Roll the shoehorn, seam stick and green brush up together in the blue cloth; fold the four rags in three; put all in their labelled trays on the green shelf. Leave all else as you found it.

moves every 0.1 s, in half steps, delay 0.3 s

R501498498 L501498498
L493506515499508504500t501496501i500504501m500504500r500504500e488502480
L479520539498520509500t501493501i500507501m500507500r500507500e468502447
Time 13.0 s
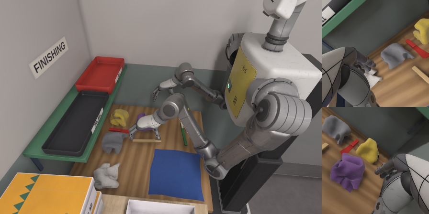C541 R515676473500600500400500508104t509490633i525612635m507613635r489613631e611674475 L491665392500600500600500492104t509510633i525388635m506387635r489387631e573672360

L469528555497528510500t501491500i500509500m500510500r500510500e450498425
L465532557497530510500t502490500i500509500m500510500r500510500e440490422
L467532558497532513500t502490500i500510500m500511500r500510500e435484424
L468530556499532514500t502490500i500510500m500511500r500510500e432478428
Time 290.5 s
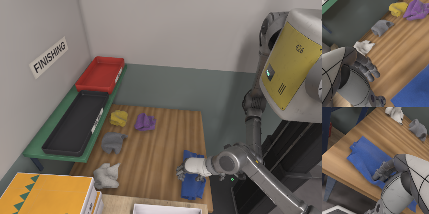C541 R573710362513599498402513514070t512508634i525593636m507594636r489594631e633647437 L541675347500600500594500467040t514478634i525421636m506422635r489420631e628635279

R506496499
R508498496
R515498494
R520500490
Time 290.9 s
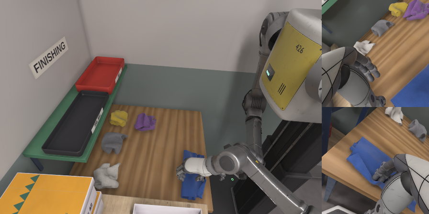C541 R573709362513599498402513514070t512508634i525593636m507594636r489594631e633647437 L541675347500600500594500467040t514478634i525421636m506422635r489420631e628635279

R526500490
R526500490
R518500494
hold
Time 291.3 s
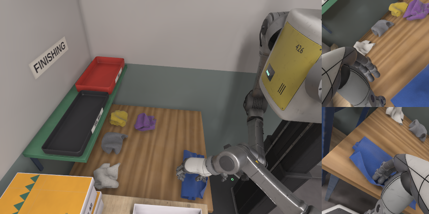C541 R576709360513599498402513514070t512508634i525593636m507594636r489594631e634647436 L541675347500600500594500467040t514478634i525421636m506422635r489420631e628635279

hold
hold
hold
hold
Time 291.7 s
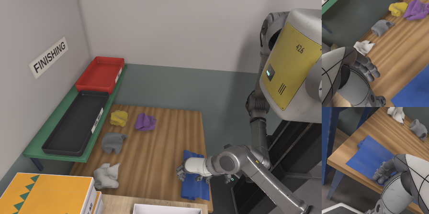C541 R579709359513599498402513515070t512508634i525593636m507594636r489594631e636647435 L541675347500600500594500467040t514478634i525421636m506422635r489420631e628635279

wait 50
R502480501 Lt500503500i500497500m500496500r500497500
R502464501 Lt499506500i500493500m500493500r500493500
R499462502 Lt499509500i500490500m500490500r500490500
R496470505t500497500i500504500m499503500r500504500e496500502 Lt498511500i500490500m500489500r500489500
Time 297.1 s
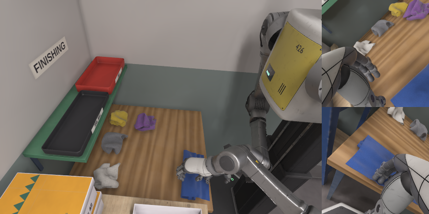C541 R579709359513599498402513514070t512508634i525593636m507594636r489594631e636647435 L541675347500600500594500467040t514478634i525421636m506421635r489420631e628635279

R490478510500496503500t499494500i500507500m499506500r500507500e489502511 Lt498511500i500490500m500489500r500490500
R481484518501492506500t499491500i500509500m500509500r500509500e484504523 Lt498511500i500490500m500489500r500490500
R467490532501490506500e479506537 Lt498511500i500489500m500490500r500490500
R454492548501488506500 Lm500493500r500492500
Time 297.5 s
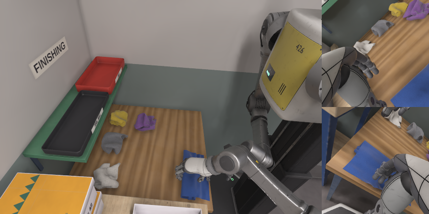C541 R579701359513599498402513514074t511506634i525596636m506596636r489596631e637647435 L541675347499600500594500467063t512489634i525409636m507409635r489408631e628635279

R443492559501488506500
R438492566499490507500
R435494569499490507500e460498567 L502504504500498500500
R435494569499490507500 L503510505500496500500
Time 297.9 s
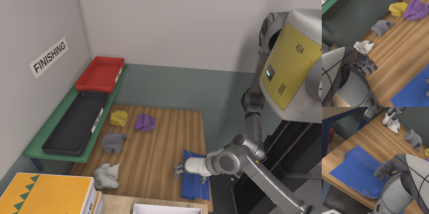C541 R572700365509600499401509508089t510498634i525603636m507603636r489604631e633648442 L541675347500600500594500467087t510501634i525398636m507398635r489397632e628635279

R440494563499488507500 L505520509500496500500
R449496554499488507500 L509528512500496500500
R463496540501490508500 L510536516500494500500
R479496527501490506500 L512542517500494500500
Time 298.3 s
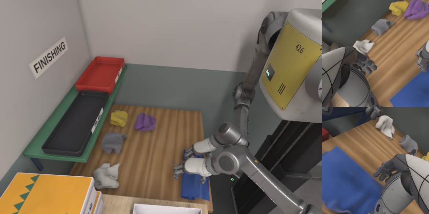C541 R556698380505600499400504499089t510498634i525603636m507603636r489604631e625647456 L541677348500600500595500468089t510502634i525397636m507397635r489396631e628635280

R489498514 L512550520
R498500506500498503500 L512556520500496503500e516510528
R502500501 L513560523502494501500e516510531
L513556523
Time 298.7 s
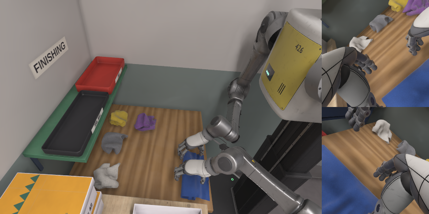C541 R549698387501600500400501491089t510498634i525603636m507603636r489604631e620646465 L542684351500600500596500471089t510502634i525397636m507397635r489396631e632637285

L509534515500498500500
L505512507
hold
hold
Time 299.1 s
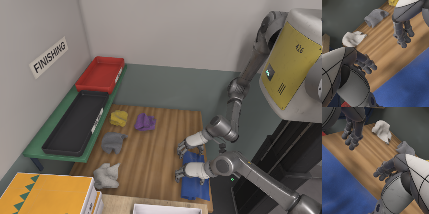C541 R549698388499600500400499491089t510498634i525603636m507604636r489604631e620646466 L545697356500600500597500474089t510502634i525397636m507397635r489396631e635639291

hold
hold
R503520500e496500502 L501518498
R503540500e497500500 L503538500
R502546501e500500497 L502546501
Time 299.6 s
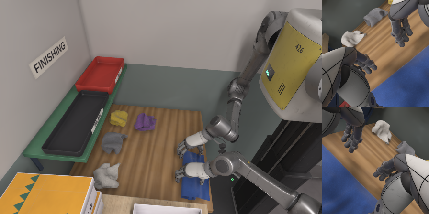C541 R549698388499600500400499491089t510498634i525603636m507603636r489604631e620646466 L545698356500600500597500475089t510502634i525397636m507397635r489396631e636640293

R503540500e501500496 L502540501
R504532501 L502532501
R504526501 L504526501
R503518500 L503518500
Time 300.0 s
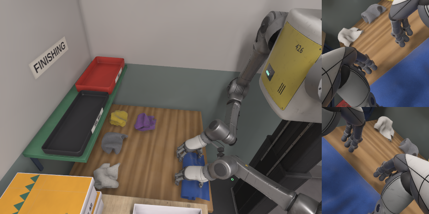C541 R549706388499600500400500491089t510498634i525603636m507604636r489604631e619646465 L545706356500600500597500475089t510502634i525397636m507397635r489396631e636640294

R502510501 L503510500
hold
R502500501
Rt500499500m500499500r500498500 Lt500501500i500501500m500502500r500501500
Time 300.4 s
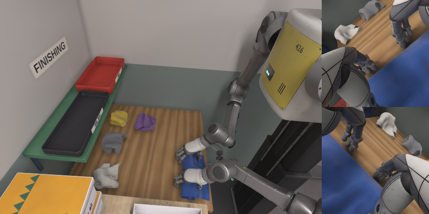C541 R549711388500600500400500491089t510498634i525603636m507604636r489604631e620646465 L545710356500600500597500475089t510502634i525397636m507397635r489396631e636641296

Rt500503500i500497500m500496500r500495500 Lt500497500i500504500m500505500r500505500
Rt501506500i500493500m500492500r500492500 Lt501494500i500507500m500508500r500508500
Rt502509500i500490500m500490500r500490500 Lt502491500i500509500m500510500r500510500
Rt501509500i500490500m500490500r500495500 Lt501491500i500510500m500505500r500510500
Rt501509500i500497500m500495500r500495500 Lt501491500i500504500m500505500r500505500
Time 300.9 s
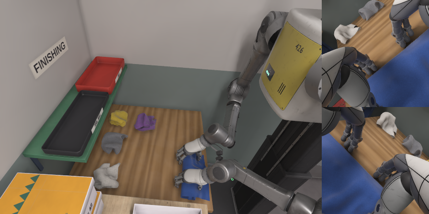C541 R549711388499600500400499491085t510500634i525601636m507601636r489600631e620646465 L545711356500600500597500475084t510500634i525400636m507400635r489399631e636641296

Rt500502500i500497500m500496500r500496500 Lt500498500i500504500m500504500r500504500
Rt500502500i500497500 Lt500498500
Rt500498500i500501500m500499500r500498500 Lt500501500i500501500m500501500r500503500
Rt500504499i500499499m500498499r500496500 Lt500495500i500502500m500501500r500504500
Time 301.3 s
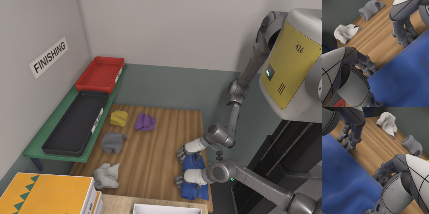C541 R549711388499600500400499491065t512510634i525592636m507591636r489592631e620646465 L545711356500600500597500475064t512489634i525409636m506409635r489409631e636641296

Rt500509499i500497499m500497499r500496500 Lt500490499i500505499m500503499r500504500
Rt501512499i500494499m500496499r500496500 Lt500488499i500506499m500504499r500503500
Rt500511499i500493500m500495500r500495500 Lt500489499i500507500m500505500r500505500
Rt500509499i500493500m500494500r500494500 Lt500490499i499508500m500505500r500505500
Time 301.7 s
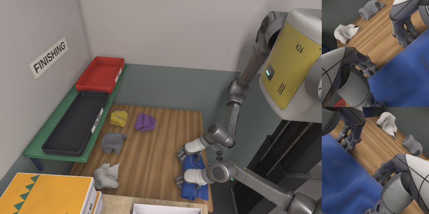C541 R549711388499600500400499491063t512511634i525591636m507588636r489588631e620646465 L545711356500600500597500475062t512489634i525411636m506411635r489413631e636641296

Rt500507499i500494500m500494500r500494500 Lt500490499i499509500m500505500
Rt500507499i499494499m500494499r500495500 Lt501489498
Rt500506500i499494500m500495500r500495500 Lt501488498i500508499m500504499
Rt499502500i500496500r500496500 L502500501t501488498m500504499r500502499
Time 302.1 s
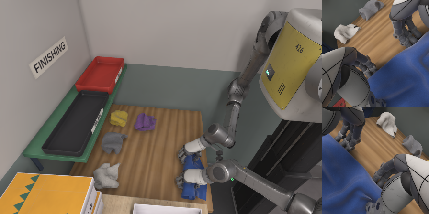C541 R549711388499600500400499491041t514524633i525582635m507581635r489581631e620646465 L545711356500600500597500475052t513483634i525414636m506416635r489418632e636641296

Rt499501500r500496500 Lt501488499i500508499
Rm500498500r500497500 Lt501487499
Rt499500500m500499500 Lt501487499
Ri500498500r500498500 Lt501487499m500504500
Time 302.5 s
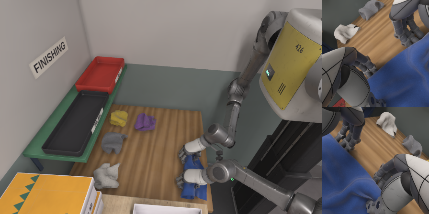C541 R549711388499600500400499491035t515526633i524579635m507576635r489575631e620646465 L545711356500600500597500475052t513484634i525416636m506417635r489418631e636641296

Lt501487498
Rt500500501 Lt501487498i499508499
Lt501487498
Lt501487498
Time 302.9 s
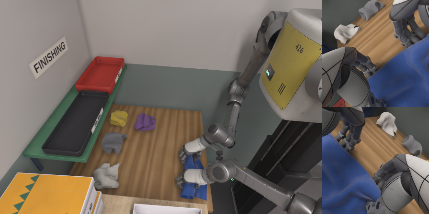C541 R549711388499600500400499491036t514525634i525579635m507574635r489572631e620646465 L545711356500600500597500475051t513484634i525416636m506417635r489418631e636641296

Ri500498500m500499501r500499500 Lt501487499i500508499m500504499
Lt501487499
Lt501487499
Rt500502500i500497500m500498500r500499500 Lt501486498
Lt501486498
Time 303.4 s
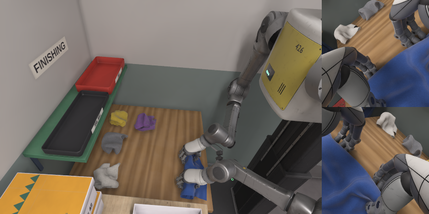C541 R549711388499600500400499491036t514524635i525578635m507574635r489571631e620646465 L545711356500600500597500475051t513484634i525416635m507417635r489419631e636641296

Rr500498500 Lt501486498
Rt500503499 Lt501486498
Ri500497499m500499499 Lt501486498
Lt501487498
Ri500497500m500499500 Lt501487498
Lt501486498
Lt501486498
Lt501486498
Lt501487498
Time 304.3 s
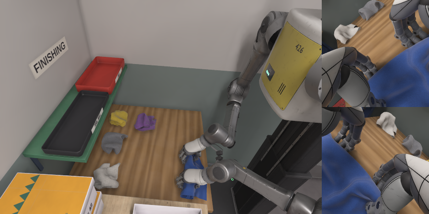C541 R549711388499600500400499491035t514524634i525577635m506572635r489568631e620646465 L545711356500600500597500475051t513484634i525416635m507417635r489419631e636641296

Lt501487499
Lt501487499
Lt501486499
Lt501486498
Lt501486498
Lt501486498
Lt501487498
Lt501486498
Lt501486498
Lt501486498
Lt501486498
Lt501486498
Lt501487498
Lt501487498
Lt501486498
Lt501486499
Lt501486499
Lt501486499
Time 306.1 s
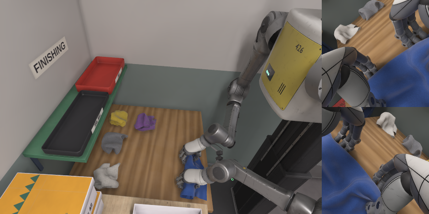C541 R549711388499600500400499491035t514524634i525577636m506572636r489568631e620646465 L545711356500600500597500475051t513484634i525416635m507417635r489419631e636641296

Lt501486498
Lt501486498
Lt501486498
Lt501486498
Lt501486498
Lt501486498
Lt501486498
Lt501486498
Lt501486498
Lt501487498
Lt501487498
Lt501486498
Lt501486498
Lt501486498
Lt501487498
Lt501487499
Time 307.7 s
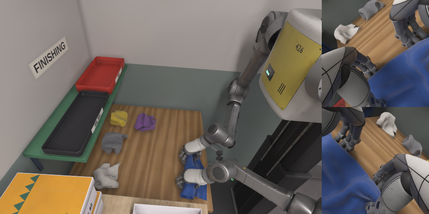C541 R549711388499600500400499491035t514524634i525577636m506572636r489568631e620646465 L545711356500600500597500475051t513484634i525416635m507417635r489419631e636641296

Lt501487499r500501500
Lt501487499
Lt501487498
Lt501487498
Lt501487498
Lt501487498
Lt501487498
Lt501487498
Lt501487499
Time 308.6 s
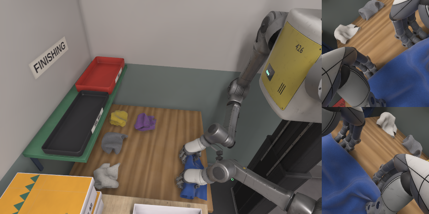C541 R549711388499600500400499491035t514524634i525577636m506572636r489568631e620646465 L545711356500600500597500475050t513483634i525416635m507417635r489418631e636641296

Lt501487499
Lt501487499
Lt501487498
Lt501487498
Lt501487498
Lt501487498
Lt501487498
Lt501487498
Rt501505499i500496499 Lt501487499
Rt501509499i500494499m500497499 Lt501487499
Rt501513498i499492499m500496499 Lt501487499
Rt501514497i499491498 Lt501487498
Rt501510498i500493498m500498499 Lt501487498
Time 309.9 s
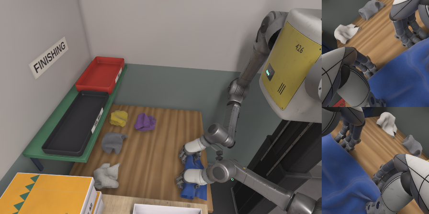C541 R549711388499600500400499491035t514524634i525577636m506572636r489568631e620646465 L545711356500600500597500475050t513483634i525416635m507417635r489418631e636641296

R503502500t500507499m500497499r500499500 Lt501487498
Rt500507499i500495499 Lt501487498
Rt500508498 Lt501487498
Rt501510498i500494499 Lt501487498
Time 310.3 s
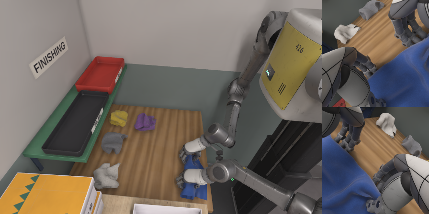C541 R549710388499600500400499491028t515528634i524575635m506571635r489568631e620646465 L545711356500600500597500475050t513483634i525416635m506417635r489418631e636641296

Rt501511498i500493499m500496499 Lt501487499
Rt501511498 Lt501487499
Rt501510498 Lt501487499
Rt501511498i499493499m500496499r499499500 Lt501487498
Rt501511498 Lt501487498
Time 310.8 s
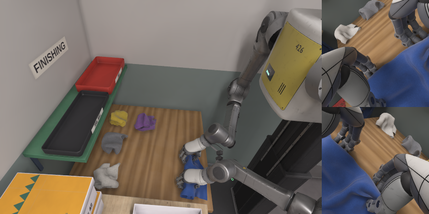C541 R549710388499600500400499491027t515529634i525574635m507571635r489567631e620646464 L545711356500600500597500475050t513483634i525416635m506417635r489418631e636641296

Rt501511498i500492499m500496499r500499500 Lt501487498
Rt501511497m500495498r500499500 Lt501487498
Rt501512497r500498500 Lt501487498
Rt501512497i499492498 Lt501487498
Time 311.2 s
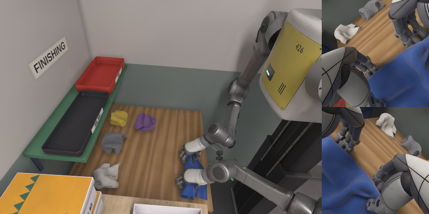C541 R549710388499600500400499491026t515530634i524574635m507570636r488566631e620646464 L545711356500600500597500475050t513483634i525416635m506417635r489418631e636641296

Rt501512497m500495499 Lt501487498
Rt501512497 Lt501487499
Rt501512497 Lt501487499
Rt501512497 Lt501487499
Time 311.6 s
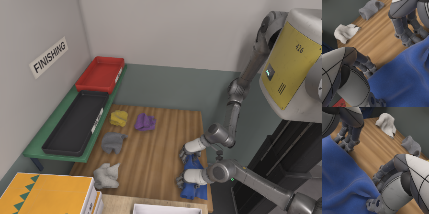C541 R549710388499600500400499491026t515530634i525573636m507570635r488565631e620646465 L545711356500600500597500475050t513483634i525416635m506417635r489418631e636641296

Rt501512497 Lt501487498
Rt501512497 Lt501487498
Rt501512497 Lt501487498
Rt501512497 Lt501487498
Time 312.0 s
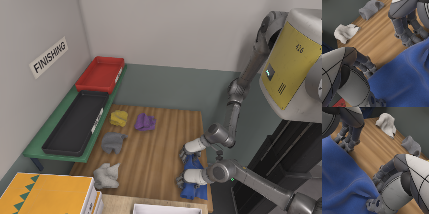C541 R549710388499600500400499491026t515530634i524573635m507570636r488564631e620646464 L545711356500600500597500475050t513483634i525416635m506417635r489418631e636641296

Rt501512497 Lt501487498
Rt501512497 Lt501487498
Rt501512497 Lt501487499
Rt501512497 Lt501487499
Rt501511497 Lt501487499
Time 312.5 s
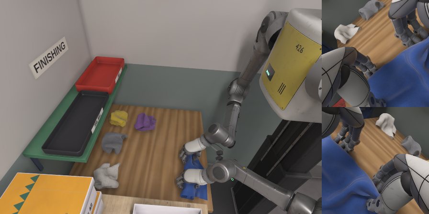C541 R549710388499600500400499491026t515530634i524573635m507570636r488564631e620646464 L545711356500600500597500475050t513483634i525416635m506417635r489418631e636641296

Rt501512497 Lt501487498
Rt501512497 Lt501487498
Rt501512497 Lt501487498
Rt501512497 Lt501487498
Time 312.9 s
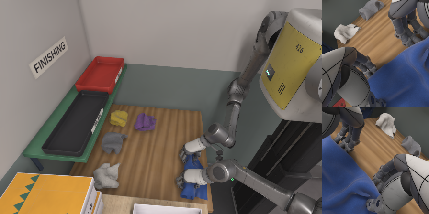C541 R549710388499600500400499491026t515530634i524573635m507570636r488564631e620646464 L545711356500600500597500475050t513483634i525416635m506417635r489418631e636641296

Rt501512497 Lt501487498
Rt501512497 Lt501487498
Rt501511497 Lt501487499
Rt501511497 Lt501487499
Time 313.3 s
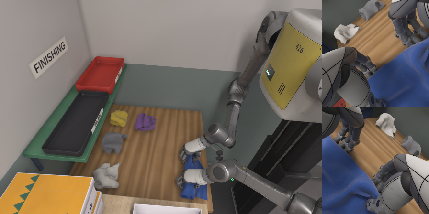C541 R549710388499600500400499491026t515530634i524573635m507570636r488564631e620646464 L545711356500600500597500475050t513483634i525416635m506417635r489418631e636641296

Rt501511497 Lt501487499
Rt501512497 Lt501487498
Rt501512497 Lt501487498
Rt501512497 Lt501487498
Rt501512497 Lt501487498
Rt501512497 Lt501487498
Rt501511497 Lt501487498
Rt501511497 Lt501487499
Rt501511497 Lt501487499
Rt501512498 Lt501487499
Rt501511498 Lt501487498
Rt501511497 Lt501487498
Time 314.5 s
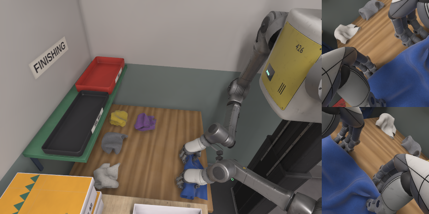C541 R549710388499600500400499491026t515530634i524573635m507570636r488564631e620646464 L545711356500600500597500475050t513483634i525416635m506417635r489418631e636641296

Rt501511497 Lt501487498
Rt501511497 Lt501487498
Rt501511497 Lt501487498
Rt501511497 Lt501487498
